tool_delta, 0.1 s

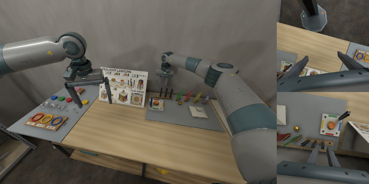R 207 485 682, 0 100 0, -98 0 19, 34. L -208 331 333, 0 100 0, -98 0 -21, 128. Base. Camera 612, 0 62 78, 100 0 0

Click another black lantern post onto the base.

R499500521500500500500 L500500500500500500500 B500500500
